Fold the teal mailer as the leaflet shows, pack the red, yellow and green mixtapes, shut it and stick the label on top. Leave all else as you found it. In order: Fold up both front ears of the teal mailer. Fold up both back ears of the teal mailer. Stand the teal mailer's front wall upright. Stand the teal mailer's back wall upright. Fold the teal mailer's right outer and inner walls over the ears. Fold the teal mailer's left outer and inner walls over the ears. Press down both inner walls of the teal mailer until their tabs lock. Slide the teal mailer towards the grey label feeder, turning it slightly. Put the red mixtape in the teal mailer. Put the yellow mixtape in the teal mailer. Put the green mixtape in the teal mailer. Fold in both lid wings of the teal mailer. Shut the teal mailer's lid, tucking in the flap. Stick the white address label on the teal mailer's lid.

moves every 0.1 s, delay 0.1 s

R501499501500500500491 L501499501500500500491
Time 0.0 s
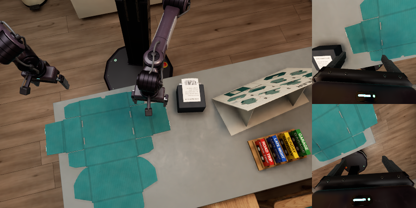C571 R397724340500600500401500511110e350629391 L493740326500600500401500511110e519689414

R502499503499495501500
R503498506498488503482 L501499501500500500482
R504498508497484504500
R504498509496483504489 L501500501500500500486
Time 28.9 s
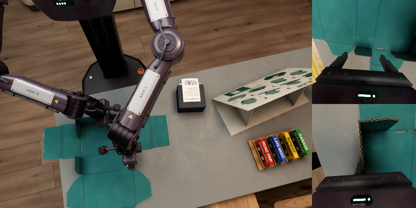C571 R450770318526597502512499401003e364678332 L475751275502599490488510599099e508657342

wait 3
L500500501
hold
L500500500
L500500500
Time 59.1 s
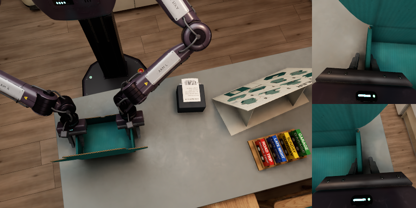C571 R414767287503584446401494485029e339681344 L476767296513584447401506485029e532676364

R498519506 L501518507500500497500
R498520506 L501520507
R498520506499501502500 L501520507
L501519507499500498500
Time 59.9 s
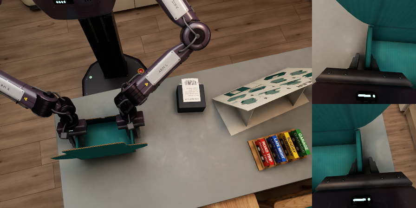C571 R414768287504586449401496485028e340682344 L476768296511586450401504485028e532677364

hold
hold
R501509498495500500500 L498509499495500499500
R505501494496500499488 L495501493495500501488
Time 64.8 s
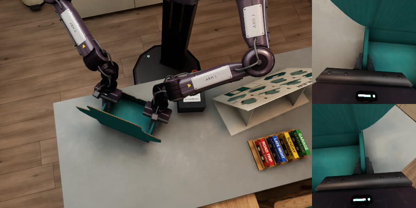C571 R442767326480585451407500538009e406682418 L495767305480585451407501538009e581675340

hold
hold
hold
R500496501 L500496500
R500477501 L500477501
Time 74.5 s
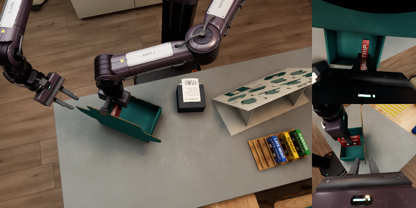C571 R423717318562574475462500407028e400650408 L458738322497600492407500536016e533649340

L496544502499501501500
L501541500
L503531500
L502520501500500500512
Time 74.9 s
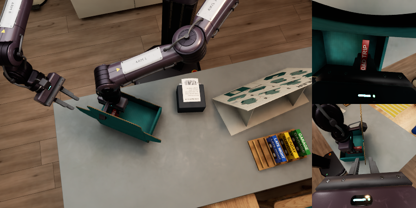C571 R423717318562574475462500407028e400650408 L456756323497600492407500537016e525659346

L502509502
hold
hold
hold
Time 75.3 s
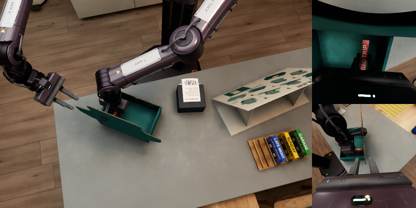C571 R423717318562574475462500407028e400650408 L456760323497600492407500537028e524662348

hold
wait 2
L502499501
L502495501
L504477500
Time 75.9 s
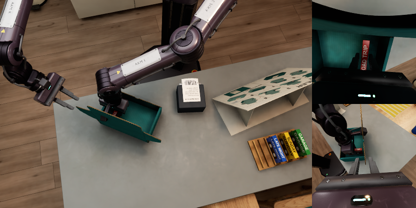C571 R423717318562574475462500407028e400650408 L456760323497600492407500537028e524662348

L509460498500499500500
L525464494500497500500
L541476489500496500500
L550486486501495500500e544491479
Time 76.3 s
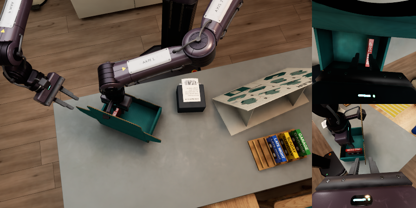C571 R423717318562574475462500407028e400650408 L463746320497600491406500535028e532656341

L551490485501494500500e545493484
L551492485500494500500e544496488
L550492486500495500500e541495491
L549492486500495500500e542495495
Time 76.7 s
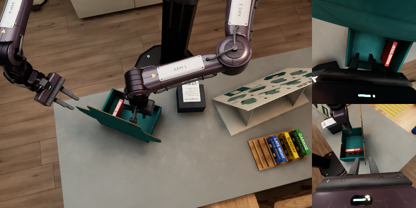C571 R423717318562574475462500407028e400650408 L485742313497600491404500526028e554653333

L550492485500495500500e541496498
L551492485500495499500e538493500
L550492485501495499504
L549491484501495500500
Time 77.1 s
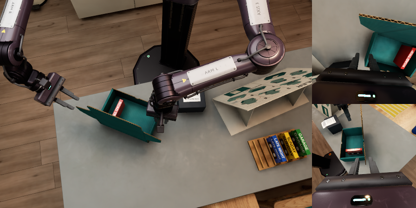C571 R424717318562574475462500407028e400650408 L507738306498600491402500519028e574650332

L550493485500494500500
L550493484500494500500
L549494482500494500500
L547496479500492500500e523495509
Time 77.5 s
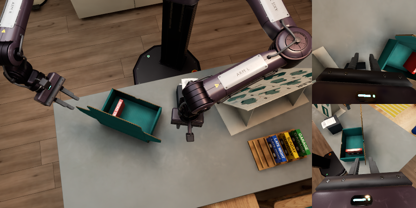C571 R424717318562574475462500407028e400650408 L529735299499600491401500510032e592648336

L546498477500491500500e517495507
L545498475500491500500e513498506
L544499474500491500508e510499505
L544499474499490499500
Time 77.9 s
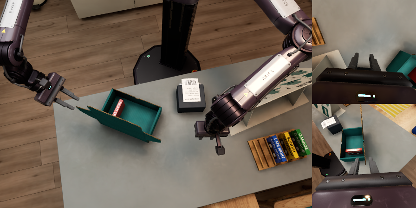C571 R424717318562574475462500407028e400650408 L549735288500600492400499497039e602646340

L545499474499490499500
L545499474500491500500
L545500475500491500500
L546500478500491500500
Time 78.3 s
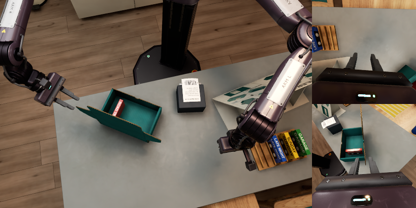C571 R424717318562574475462500407028e400650408 L570735275501600492402500482040e606646342

L547501484499492499500
L548503495499495499500e506499503
L550505505
L550505512
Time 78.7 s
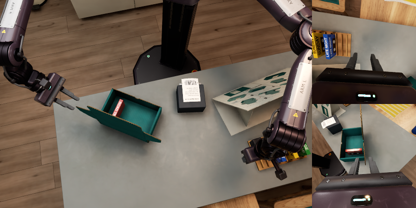C571 R424717318562574475462500407028e400650408 L591736270502600492404500472040e608646344

L549507517
L548507517500501500500
L548508516
L548508516
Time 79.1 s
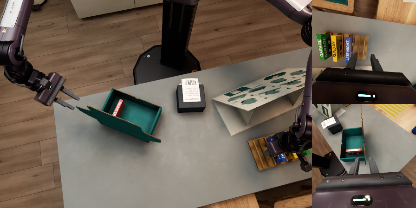C571 R424717318562574475462500407028e400650408 L613740276502600492404500473040e618646352

L547507517500501500500
L548507517
L545506516
L527503510
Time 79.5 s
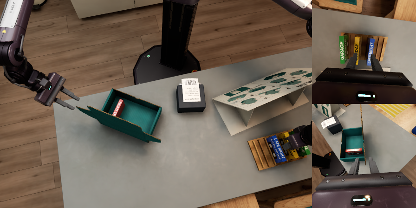C571 R424717318562574475462500407028e400650408 L635744283502600492403500474040e624647358

L508500504
hold
hold
hold
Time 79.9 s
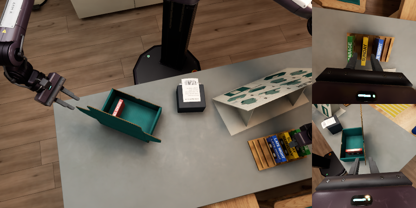C571 R424717318562574475462500407028e400650408 L639745284502600492403500474040e625648359

hold
L499514502
L499528502
L499530501e487511487
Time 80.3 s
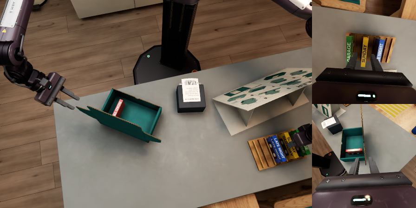C571 R424717318562574475462500407028e400650408 L639749285502600492403500474040e624649358

L499525501
L499513501
hold
hold
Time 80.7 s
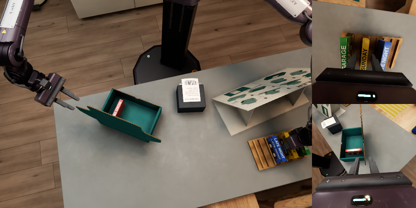C571 R424717318562574475462500407028e400651408 L639759284502600492403500474040e620653355

L499498502499500500469
hold
hold
hold
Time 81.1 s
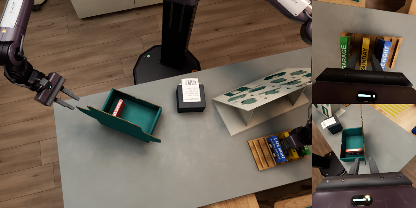C571 R424717318562574475462500407028e400651408 L639758285502600491403500474040e621653355

hold
hold
hold
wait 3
L500476501
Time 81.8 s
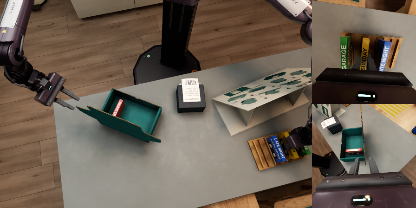C571 R424717318562574475462500407028e400651408 L639758284502600491403500474016e621653355

L499454501
L495447502500499500500
L488453500
L472469494
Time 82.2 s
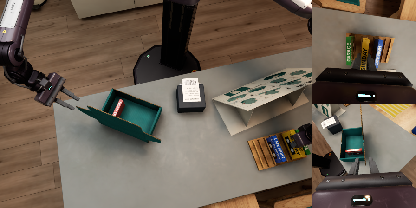C571 R424717318562574475462500407028e400651408 L639743284502600491404500474016e626647360

L457487488
L450496485501499500500
L450498486
L451498487e479499480
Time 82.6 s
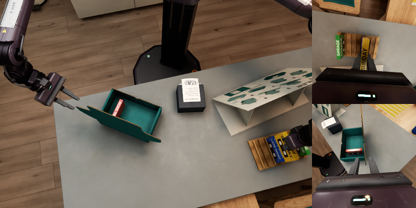C571 R424717318562574475462500407028e400651408 L622735279502600492404500473016e623645356

L451498488499499500500e478499479
L451497487e475502478
L451498487e471502477
L450498490
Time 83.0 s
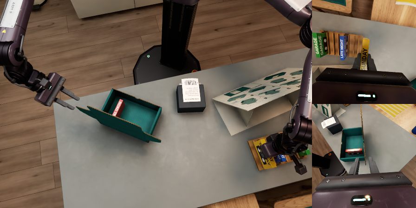C571 R424717318562574475462500407028e400651408 L601735272503600491404500472016e614645348

L450499496500501500500
L452499509500505500500
L454498521500508501500
L456498527500509501500
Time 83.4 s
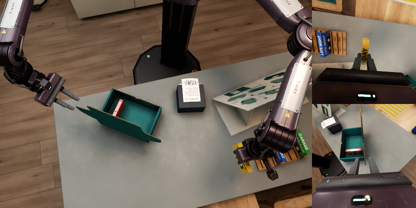C571 R424717317562574475462500407028e400650408 L578735270503600492403500475016e606646342

L457498529500509500500e494499496
L456499528500510500500e491498495
L456499527500510500500
L456500528500509500500
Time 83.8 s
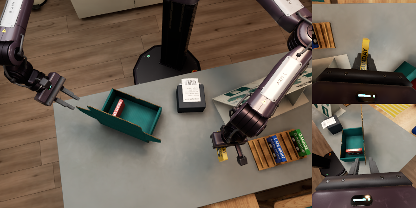C571 R424717318562574475462500407028e400650408 L559735282501600491401500489016e605646342

L456499528500510500500
L456498528500510500500
L456499527501509501500e475500488
L454499523501508501500
